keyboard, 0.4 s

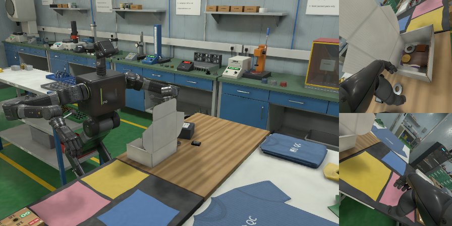R -463 683 1214, 7 100 -6, 79 -9 -61, 58, tips 15 10 124, 21 83 126, 4 83 125, -13 84 121, -27 86 109. L -12 720 1610, 0 100 0, -13 0 99, 74, tips 15 -2 124, 23 -91 125, 6 -92 125, -10 -40 66, -22 -40 59. Base. Camera 1659, 0 36 93, 100 -1 0

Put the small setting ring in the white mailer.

L> d23 f17 w6 q10 x1
